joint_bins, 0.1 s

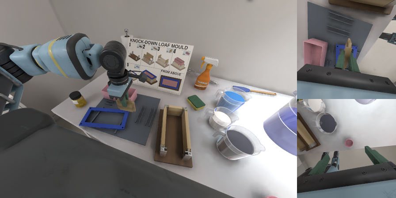R joints 20 122 17 126 129 -87 39, 298 -354 312, 0 0 -100, 0 -100 0, 110. L joints 112 55 -92 123 96 -91 -15, 386 229 158, 1 0 -100, -99 -10 -1, 13. Torso joints 487. Base. Head 20 47. Camera 129 27 510, 64 23 -73, 34 -94 0

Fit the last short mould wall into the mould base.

127 128 128 128 128 129 128 255 130 115 128 129 132 129 145 0 129 128 128 128 128 128
